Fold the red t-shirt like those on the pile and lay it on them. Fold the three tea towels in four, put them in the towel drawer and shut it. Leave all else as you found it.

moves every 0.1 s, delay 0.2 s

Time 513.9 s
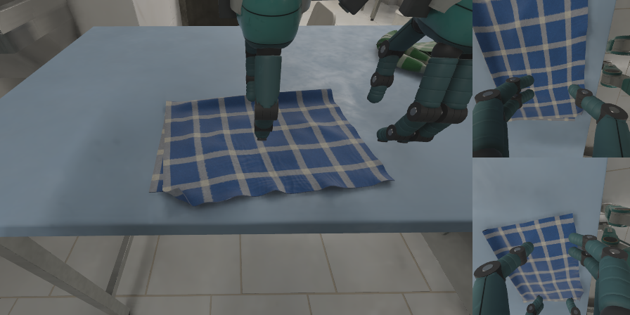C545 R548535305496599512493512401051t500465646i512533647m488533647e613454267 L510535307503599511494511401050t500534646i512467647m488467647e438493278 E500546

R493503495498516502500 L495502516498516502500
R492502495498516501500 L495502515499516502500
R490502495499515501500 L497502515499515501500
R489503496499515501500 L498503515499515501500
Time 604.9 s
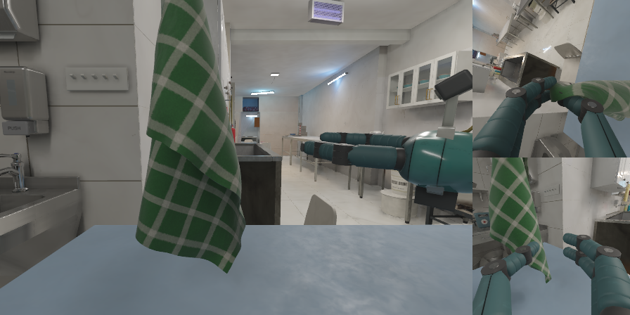C506 R532505322428494569569499572034t500474646i512525647m488525647e631505233 L481432339541551576521575438000t500507646i512499647m488496647e413460274 E500507

hold
hold
hold
hold
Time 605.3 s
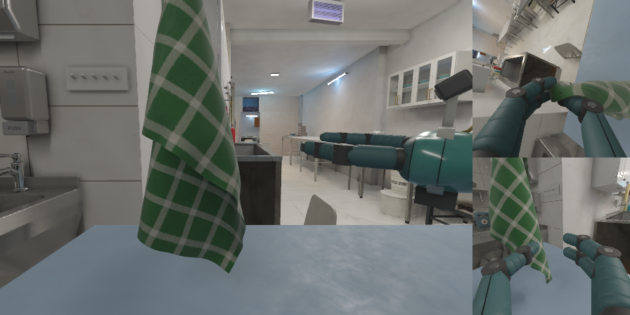C506 R532505322428494569569499572034t500474646i512525647m488525647e631505233 L481432339541551576521575438000t500507646i512499647m488496647e413460274 E500507

hold
hold
hold
hold
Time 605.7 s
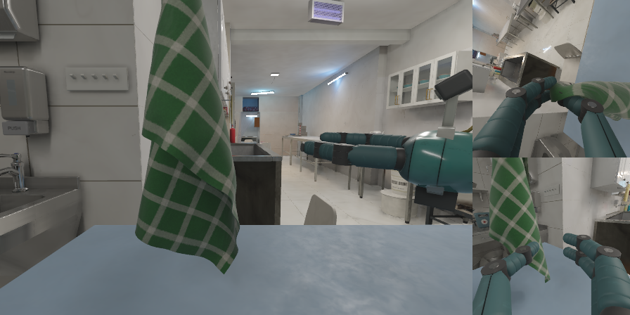C506 R532505322428494569569499572034t500474646i512525647m488525647e631505233 L481432339541551576521575438000t500507646i512499647m488496647e413460274 E500507

hold
hold
hold
hold
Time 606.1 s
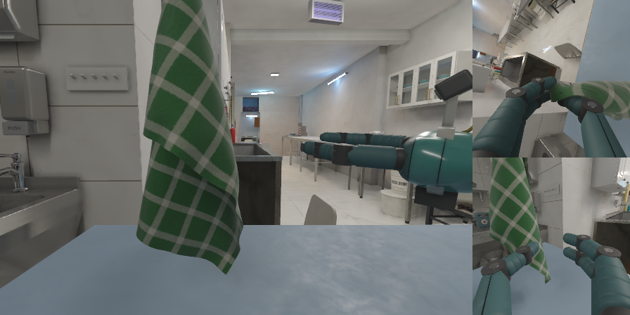C506 R532505322428494569569499572034t500474646i512525647m488525647e631505233 L481432339541551576521575438000t500507646i512499647m488496647e413460274 E500507

hold
R500500498507502496500 L500498499501497500500
R500500496513503491500 L501496497501494500500
R500501495515503490500 L502496496501492500500
R500500496516504490500 L502496497501492500500
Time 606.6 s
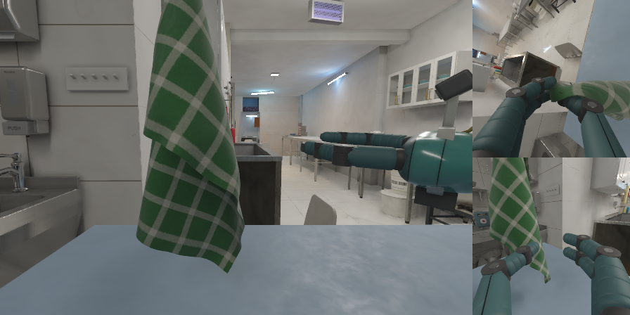C507 R532505321429493570570495571034t500474646i512525647m488525647e631506233 L481432339540550577522576439000t500507646i512499647m488496647e413460274 E500507

R500501496516504490500 L501497498501493500500m500520489
R500500496515503490500e498509496 L501496497501493501500
R500500496515503490500 L501497497501492501500
R500500496516504490500 L501497497501492500500
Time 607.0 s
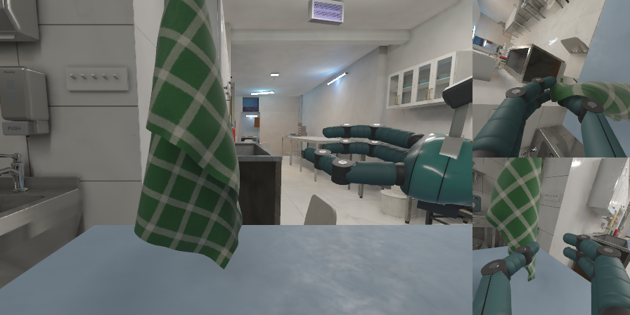C507 R532506320431488571571468563034t500474646i512525647m488525647e631508232 L481430338531549581529577443000t500507646i512499647m488496647e415457274 E500507

R500500496516504490500 L502496497501493500500
R500500496515503490500 L501496497501493500500
R500501496515503490500 L501496497501492500500
R500501496515503490500 L501496497501492500500
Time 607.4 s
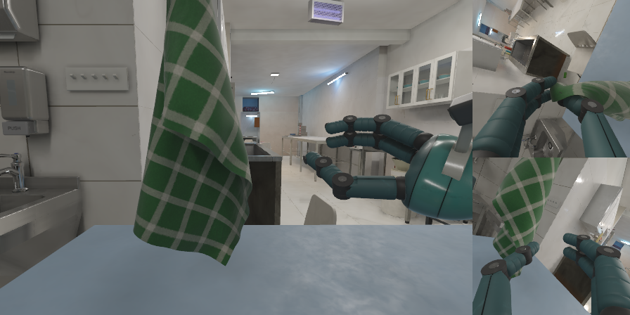C506 R532505317432481571565441547034t500474646i512525647m488525647e630512230 L482429336520548585535578448000t500507646i512499647m488496646e419453274 E500507

R500500496515503490500 L501497497501493500500
R500500496515504490500 L502496497501493500500
R500501496515504490500 L502497497501493501500e507490498
R500501496515503490500 L501497498502492501500
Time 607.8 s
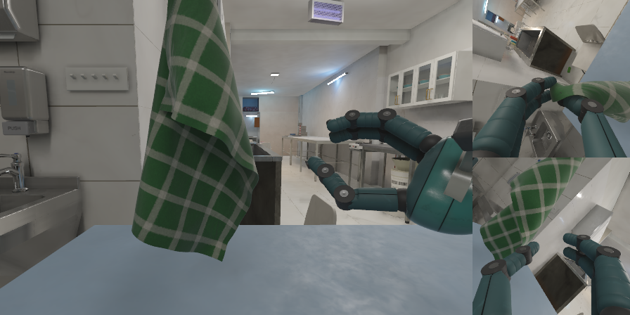C506 R532505316432476569558424530034t500474646i512525647m488525647e630514229 L482427335512547588541578453000t500507646i512499647m488496646e421451274 E500507

R500500496515503490500 L500496497501492500500
R500501496515503490500 L501497498501493500500
R500500497516503490500 L502496497501493500500
R500500497516503490500 L502497497501492500500e507488497
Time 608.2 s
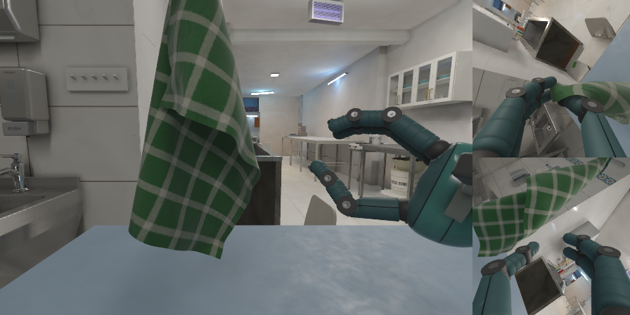C506 R532506314432471567545411508034t500474646i512525647m488525647e630515228 L482426334501545589545579459000t500507646i512500647m488496646e425448274 E500507

R500500496515504490500 L501496497501492500500
R500500495515504490500 L500496497501493500500e506488496
R499500496515506491500 L501496497501493500500e506487496
R498500496515508492500 L502496498501493500500e507487496
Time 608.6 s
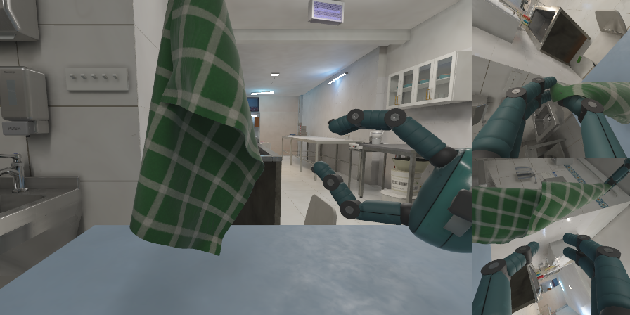C507 R532506312430466563531406484034t500474646i512525647m488525647e630515228 L482424333491544589550580466000t500507646i512500647m488496646e428443273 E500507

R498501496514509493500 L502498498501493500500e508489496
R499499496514509493500 L501495497502493500500
R498500496514509492500 L501495497501493500500e509489495
R498501496514509492500e494512497 L501499498500492500500e510489495
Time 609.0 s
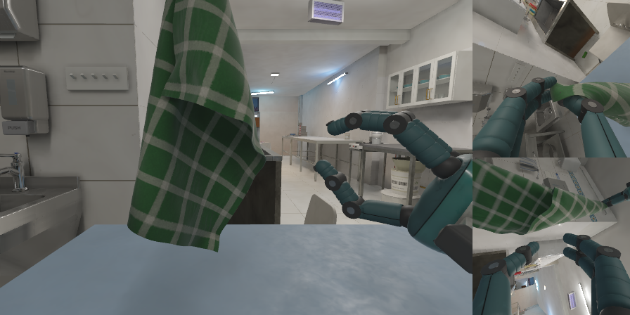C507 R531506311432461562516409461034t500474646i512525647m488525647e628520226 L483423332481542589553580473000t500507646i512500647m488497646e431437271 E500507

R498500496515509493500 L501496498501492500500
R498501496515509493500 L502496498501493500500e510490495
R498501496514509492500 L502497497501493501500e510488494
R498500496514509492500 L501496497502492501500
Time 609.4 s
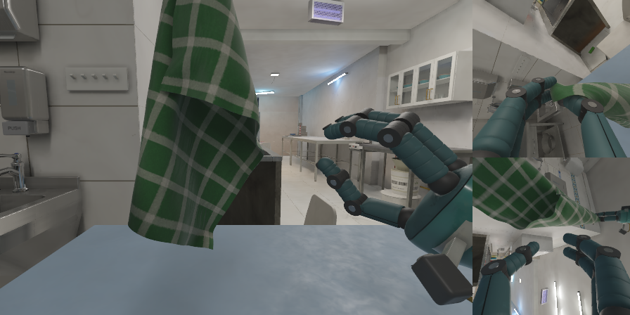C506 R530506309436455562499419441034t500474646i512525647m488525647e625526224 L483421331471541587556581480000t500507646i512500647m488497646e435433269 E500507

R498501496514509493500 L501497498501492500500e511492495
R498500497514509493500 L501496498501493500500
R497500496515509492500 L501496497501493500500e511489492
R498501496514509492500 L501498498501493500500e511488491
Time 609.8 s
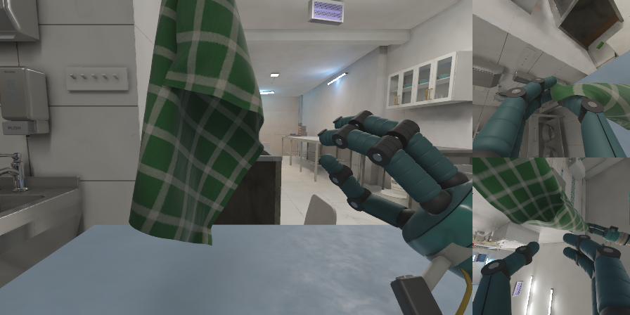C507 R529506307439449561481435426034t500474646i512525647m488525647e622531222 L483420330461539583557581488000t500507646i512500647m488497646e440429267 E500507

R498500496514509493500 L502495497502493500500e512487490
R498501496514509493500 L501497498501493500500e513489492
R498501496514508492500 L501497498501493500500e513489491
R498500496514508492500 L501496498501493500500e514490491
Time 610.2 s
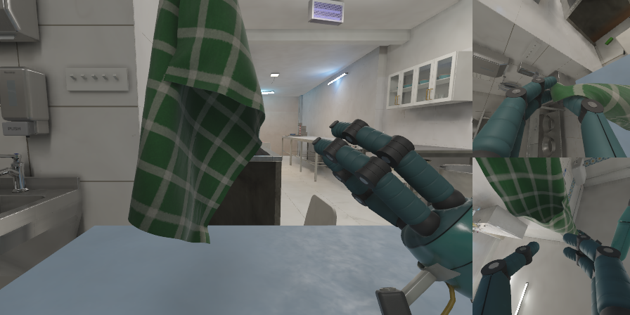C506 R528506305440444557463456418034t500474646i512525647m488525647e618535221 L484418328452538579558582496000t500507646i512500647m488497646e445424263 E500507

R498500496515509493500 L501496498501492500500e515491491
R498501497515509493500 L501496498501492500500e515492491
R498501497514509492500 L502497498501493500500e515494492
R498499497513509493500 L501496497501494500500
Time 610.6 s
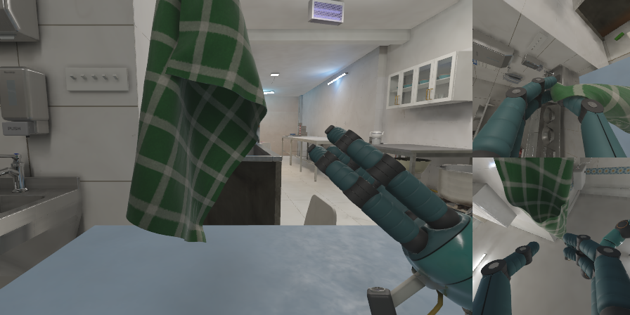C506 R528506303441438552448480417034t500474646i512525647m488525647e616537221 L484417327443537574558581504000t500507646i512500647m488497646e451420259 E500507

R499500497508505496500 L500497498501496500500e509497495
hold
hold
R500500500500500500500
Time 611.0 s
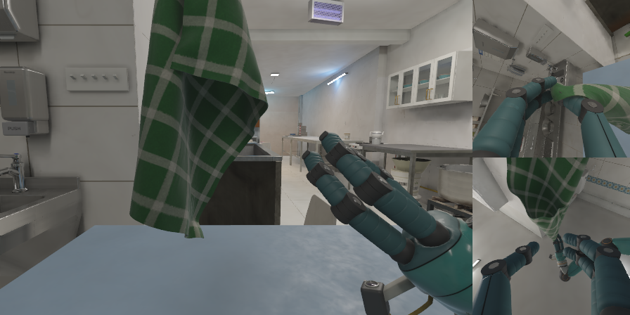C506 R527506302440435547438500421034t500474646i512525647m488525647e614539221 L484415327437536569557581510000t500507646i512500647m488497646e457418257 E500507

hold
hold
hold
hold
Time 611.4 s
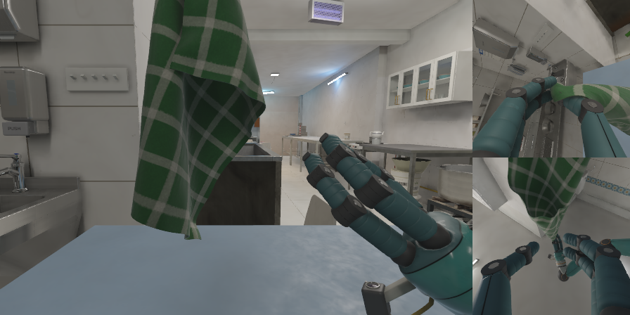C507 R527506302440435547438501422034t500474646i512525647m488525647e614539221 L484415327437536569557581510000t500507646i512500647m488497646e457418257 E500507

hold
hold
hold
hold
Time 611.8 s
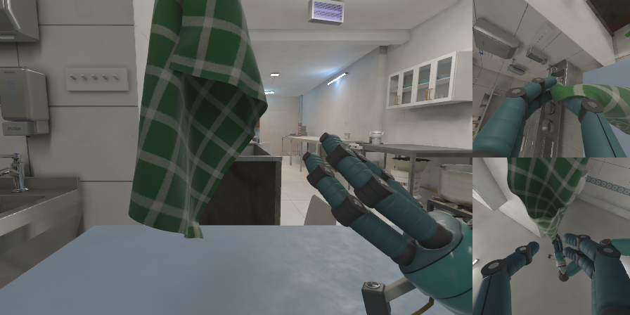C507 R527506302440435547438501422034t500474646i512525647m488525647e614539221 L484415327437536569557581510000t500507646i512500647m488497646e457418257 E500507

hold
hold
hold
hold
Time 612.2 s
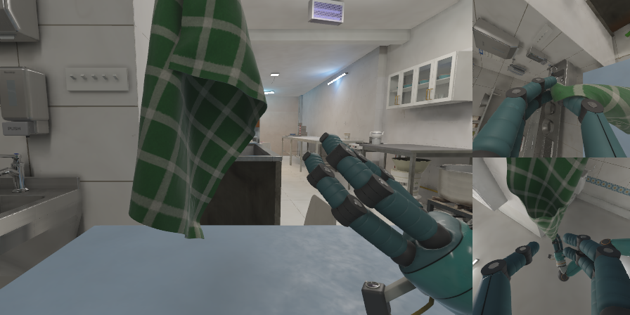C506 R527506302440435547438501422034t500474646i512525647m488525647e614539221 L484415327437536569557581510000t500507646i512500647m488497646e457418257 E500507

hold
hold
hold
hold
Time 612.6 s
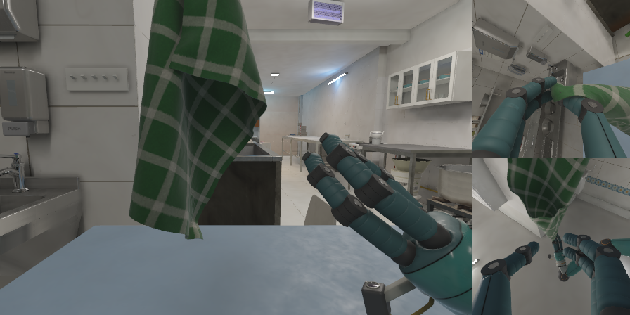C506 R527506302440435547438501422034t500474646i512525647m488525647e614539221 L484415327437536569557581510000t500507646i512500647m488497646e457418257 E500507

hold
hold
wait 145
R493498502498497505500
R487496503496495511500m500499500
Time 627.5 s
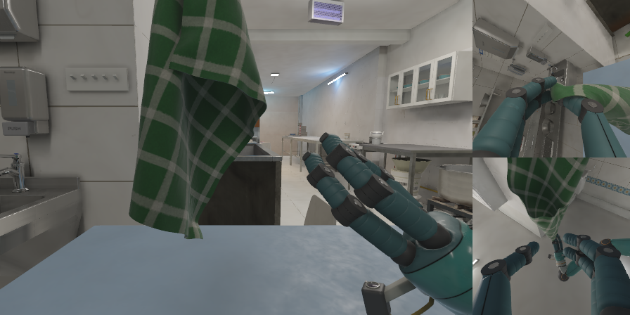C506 R527506302440435547438501422034t500474646i512525647m488525647e614539221 L484415327437536569557581510000t500507646i512500647m488497646e457418257 E500507

R484496503496494513500 L500500500
R484496503496494513500
R485495503495494513500
R485496502495493512500t500501500i500499500
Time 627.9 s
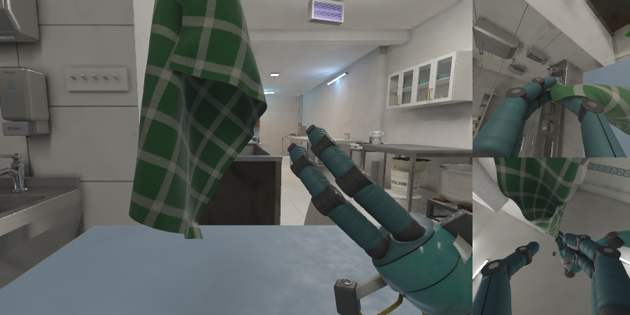C507 R522505303446430546444489418034t500474646i512525647m488525647e608543223 L484415327437536569557581510000t500507646i512500647m488497646e457418257 E500507

R485496502496493512500e480508510
R485495503495494512500e478508509
R484495503495494512500e476509507
R484495503496494513500e475508507
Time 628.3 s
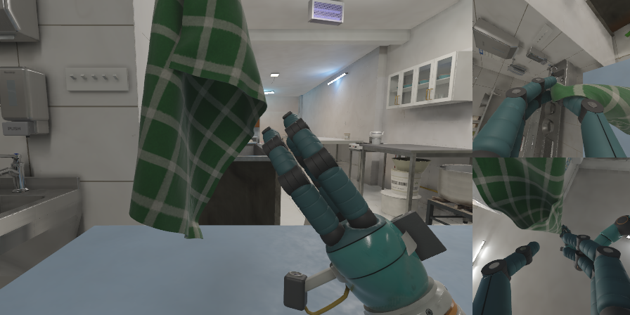C506 R515503304457423547458472414033t500474646i512524647m488524647e596548228 L484415327437536569557581510000t500507646i512500647m488497646e457418257 E500507

R484496502495494513500
R484495503495494512500
R484493505496494512500
R483491506495494513500t500501500i500499500m500499500
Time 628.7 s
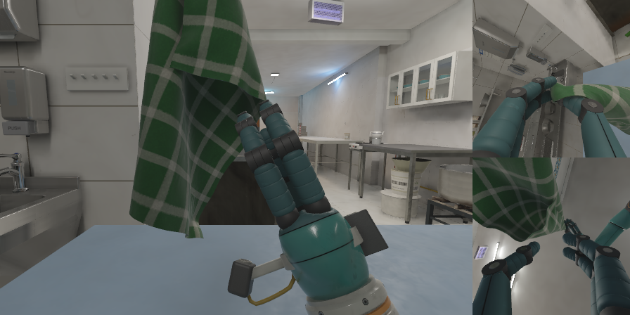C506 R509500305467419549471460413033t500475646i512524647m488524647e587551230 L484415327437536569557581510000t500507646i512500647m488497646e457417257 E500507

R481490507495494513500
R481489507496493512500
R482490507496493512500
R482490507495494513500
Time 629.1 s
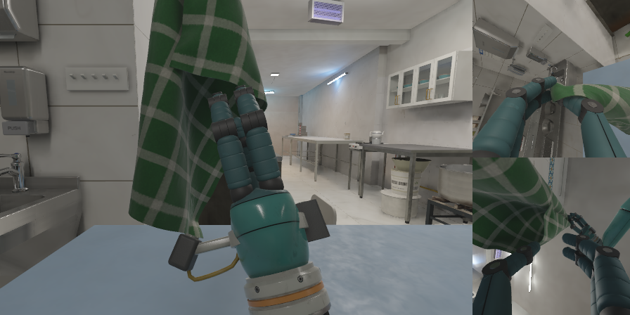C506 R501497308478417552488450414031t500475646i512524647m488524647e574553233 L484415326437536569557581510000t500507646i512500647m488497646e457417257 E500507

R482489507495494513500
R483490506495494511500
R489494504497496507500
hold
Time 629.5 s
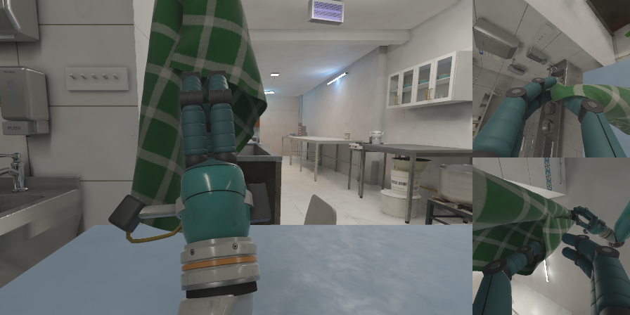C506 R493492311489417555506444417031t500476646i512523647m488524647e561552236 L484415326437536569557581510000t500507646i512500647m488497646e457417257 E500507

hold
hold
hold
hold
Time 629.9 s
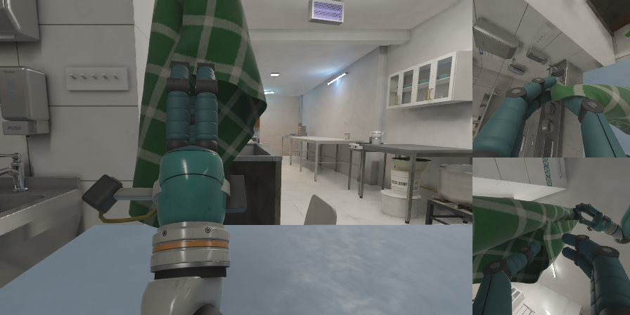C507 R490490312492418557513442419031t500476646i512523647m488524647e556551237 L484415327437536569557581510000t500507646i512500647m488497646e457417257 E500507

hold
R500499501
Re502498503
hold
hold
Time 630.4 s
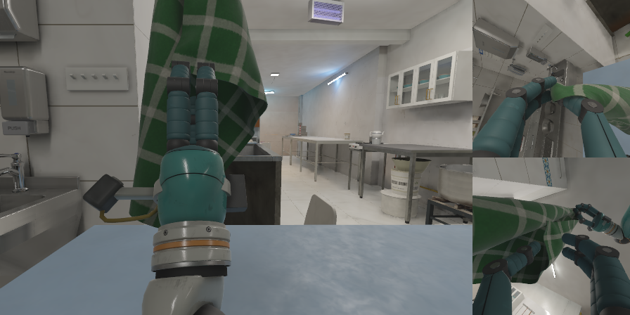C506 R490490312492418557513442419031t500476646i512523647m488524647e556551237 L484415326437536569557581510000t500507646i512500647m488497646e457417257 E500507

hold
hold
hold
R499495503t500501500i500499500m500499500
R498490506
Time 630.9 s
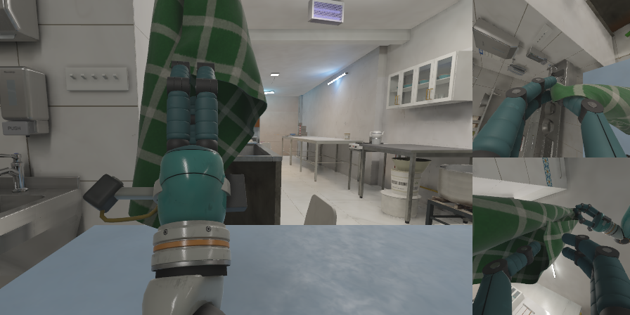C507 R490490312492418557513442419031t500476646i512523647m488524647e557551238 L484415327437536569557581510000t500507646i512500647m488497646e457418257 E500507

R498488508
R497489508t500501500
R497489507m500499500
R498489507
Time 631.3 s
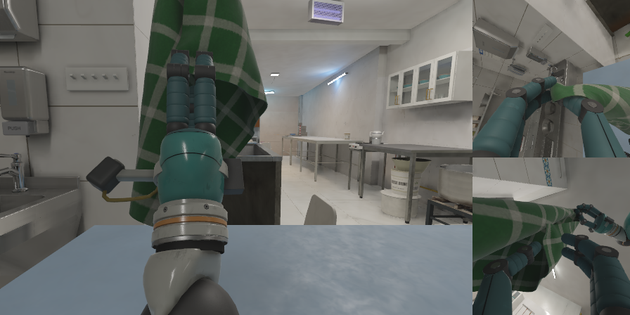C507 R489486315492418557513442419029t500477646i512523647m488523647e555549240 L484415326437536569557581510000t500507646i512500647m488497646e457417257 E500507

R498488506i500499500
R497488506t500501500
R497488506i500499500m500499500
R497489505i500499500
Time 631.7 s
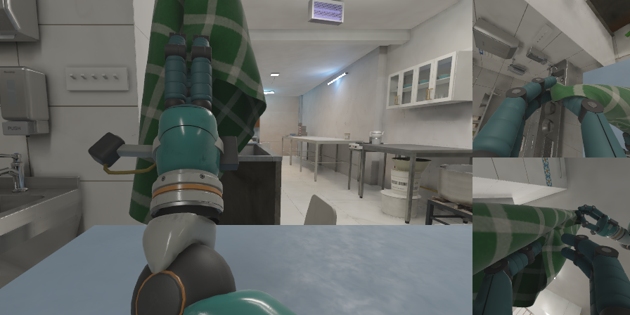C507 R488481317492418557513442419028t500477646i512522647m488522647e553548242 L484415326437536569557581510000t500507646i512500647m488497646e457417257 E500507

hold
R500499501
hold
hold
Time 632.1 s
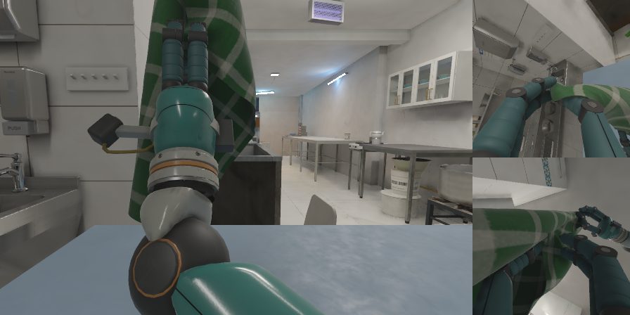C507 R488477319492418557513442419026t500478646i512521647m488521646e551546244 L484415326437536569557581510000t500507646i512500647m488497646e457417257 E500507

hold
hold
hold
hold
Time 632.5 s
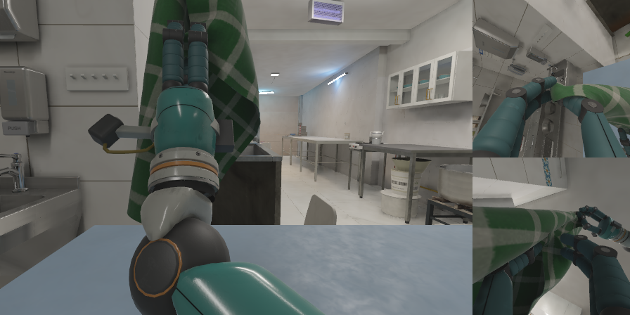C507 R488477319492418557513442419026t500478646i512521647m488521646e551546244 L484415326437536569557581510000t500507646i512500647m488497646e457418257 E500507

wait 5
R500502498t500497500i500502500m500502500
R501504497t500496500i500504500m500504500
R501506496t500495500i500505500m500505500
R500506496
R500505496t500496500i500504500m500504500
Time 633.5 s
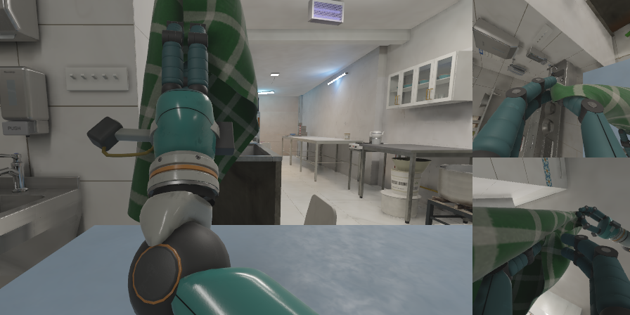C507 R488478319492418557513442419030t500476646i512523647m488523647e552547243 L484415327437536569557581510000t500507646i512500647m488497646e457418257 E500507

R500505497t500496500i500504500m500504500
R501506497t500496500i500505500m500505500
R501506496t500497500
Ri500502500m500502500e503500500
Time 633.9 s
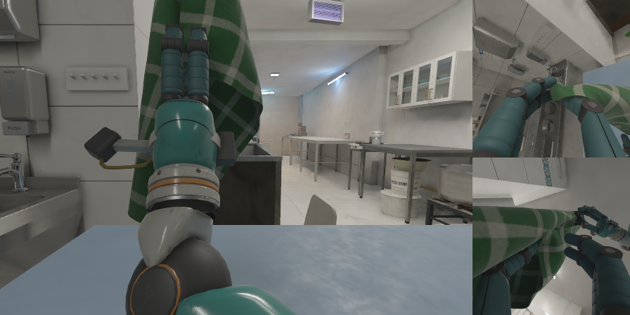C506 R488481317492418557513442419040t500471646i512528647m488528647e552548242 L484415326437536569557581510000t500507646i512500647m488497646e457417257 E500507

hold
hold
hold
hold
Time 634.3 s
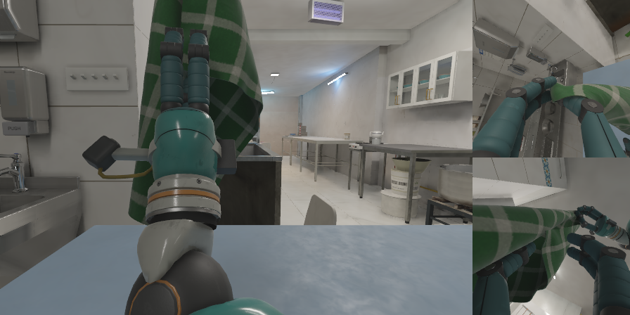C506 R488482316492418557513442419046t500468646i512531647m488531647e553548242 L484415326437536569557581510000t500507646i512500647m488497646e457418257 E500507

hold
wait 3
R499498502
R499496505
R499496506
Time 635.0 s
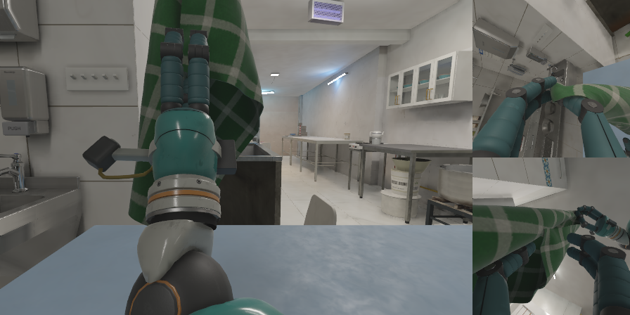C506 R488482316492418557513442419046t500468646i512531647m488531647e553548242 L484415326437536569557581510000t500507646i512500647m488497646e457418257 E500507

R500496505
R500494505
R499493505
R499494504
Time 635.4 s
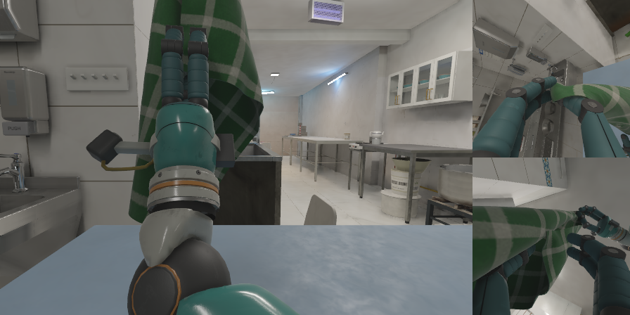C507 R488481318492418557513442419046t500468646i512531647m488531647e552547243 L484415326437536569557581510000t500507646i512500647m488497646e457418257 E500507

R499495504
hold
R500498501
hold
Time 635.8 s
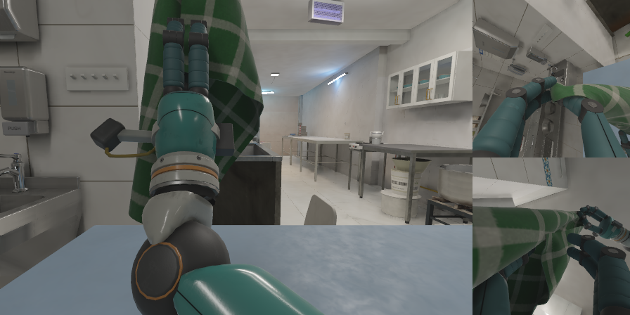C506 R488478320492418557513442419046t500468646i512531647m488531647e551546245 L484415326437536569557581510000t500507646i512500647m488497646e457418257 E500507

hold
R500499498t500505500i500496500m500496500
R500499497i500495500m500495500
R500499498t500505500i500495500m500495500
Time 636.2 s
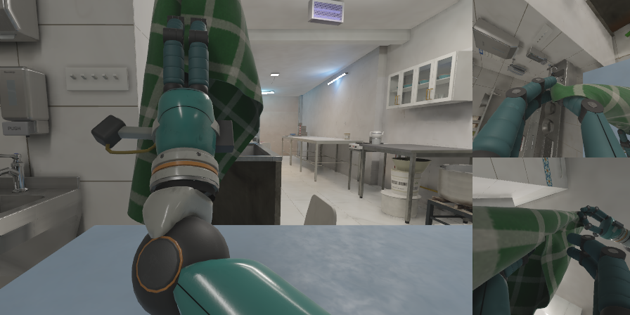C506 R487478320492418557513442419046t500468646i512531647m488531647e551545245 L484415326437536569557581510000t500507646i512500647m488497646e457418257 E500507

Rt500505500i500495500m500495500
Rt500505500i500495500m500495500
Rt500505500i500495500m500495500
Rt500505500i500495500m500495500
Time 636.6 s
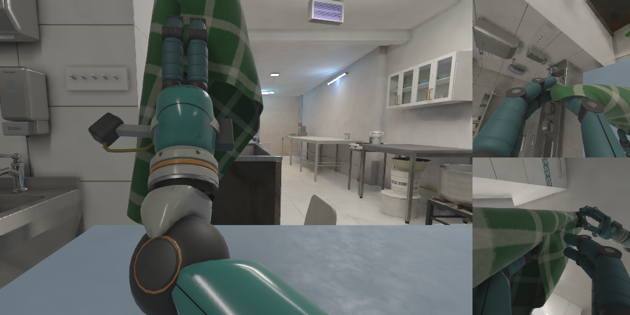C506 R487477320492418557513442419034t500474646i512525647m488525647e551546244 L484415326437536569557581510000t500507646i512500647m488497646e457418257 E500507

Rt500505500i500495500m500495500
Rt500505500i500495500m500495500
Rt500505500i500495500m500495500
Rt500505500i500495500m500495500
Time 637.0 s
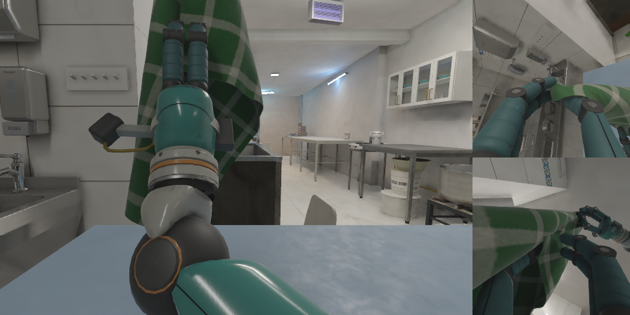C506 R487477320492418557513442419022t500480646i512520647m488520647e551546244 L484415326437536569557581510000t500507646i512500647m488497646e457418257 E500507

Rt500505500i500495500m500495500
Rt500505500i500495500m500495500
Rt500505500i500495500m500495500
Rt500505500i500495500m500495500
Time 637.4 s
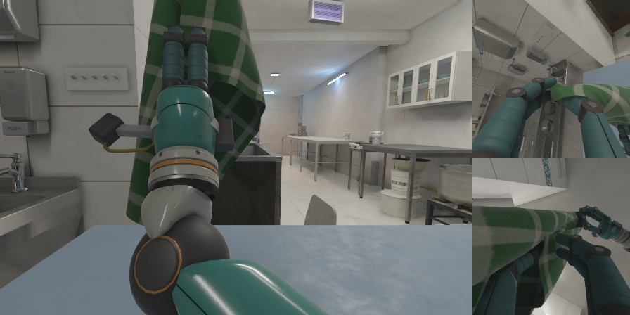C506 R487477320492418557513442419010t500486646i512514647m488514647e551546244 L484415326437536569557581510000t500507646i512500647m488497646e457418257 E500507

Rt500505500i500495500m500495500
Rt500505500i500494500m500495500
Rt500505500i500494500m500494500
Rt500506500i500494500m500494500
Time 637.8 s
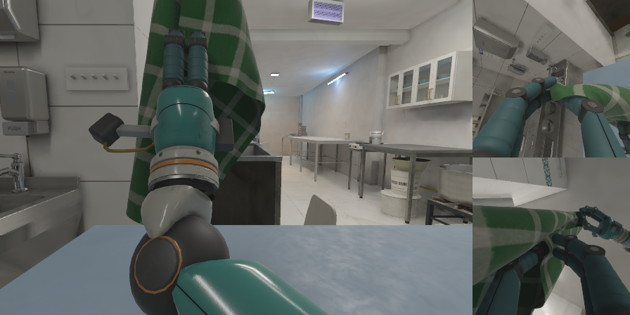C506 R487477320492418557513442419000t500492646i512508647m488508647e551546244 L484415326437536569557581510000t500507646i512500647m488497646e457418257 E500507

Rt500503499i500496499m500495499
Rt500513494i500489495m500489495
Rt500523487i500481490m500481490
Rt500529482i500476487m500476487
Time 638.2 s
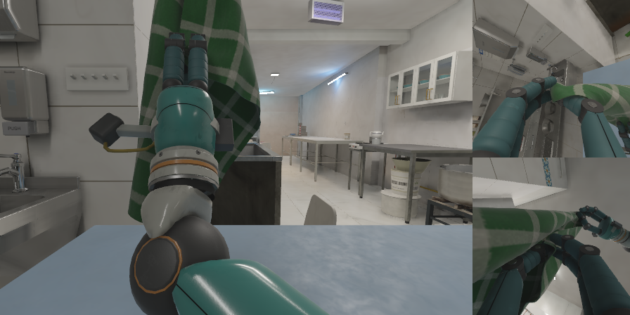C506 R487477320492418557513442419000t500493648i512506649m488507649e551546244 L484415326437536569557581510000t500507646i512500647m488497646e457418257 E500507

hold
Ri500480489
hold
hold
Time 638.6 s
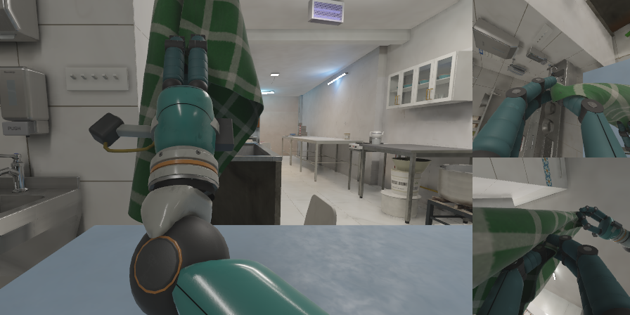C506 R487477320492418557513442419000t500496646i512501646m488505648e551546244 L484415326437536569557581510000t500507646i512500647m488497646e457418257 E500507

hold
hold
hold
hold
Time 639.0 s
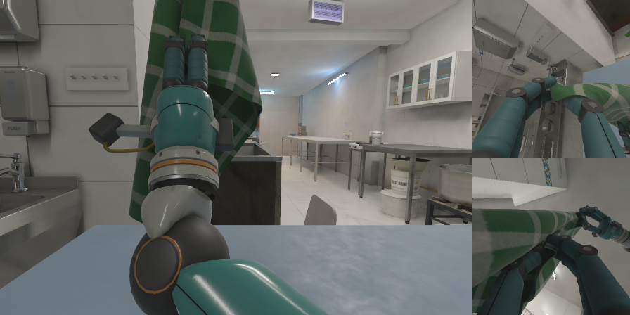C506 R487477320492418557513442419000t500496646i512501646m488505648e551546244 L484415326437536569557581510000t500507646i512500647m488497646e457418257 E500507

hold
R503499496498495501500
R505498491497490503500 L499501499499501501500e498496497
R507498489497488503500 L499502498499502501500e495494495
R506498489497488503500 L498502498499502501500e495494495
